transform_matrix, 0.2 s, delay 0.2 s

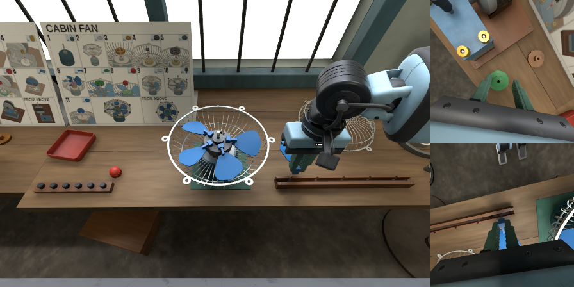R 445 -197 866, -5 0 -100, 0 100 0, 13. L 487 686 842, 18 17 -97, 69 -72 0, 44. Base. Head 0 52. Camera 203 0 1262, 62 0 -79, 0 -100 0
right matrix: -0.999 -0.004 -0.047 0.445 -0.004 1.000 0.000 -0.197 0.047 0.000 -0.999 0.866; gripper: 0.013
left matrix: 0.701 0.691 0.176 0.487 0.671 -0.723 0.167 0.686 0.243 0.001 -0.970 0.842; gripper: 0.044
base: 0.000 0.000 0.000
head: 0.000 0.908

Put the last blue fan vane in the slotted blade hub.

right matrix: -0.995 0.096 -0.035 0.466 0.096 0.995 0.007 -0.148 0.035 0.003 -0.999 0.947; gripper: 0.000
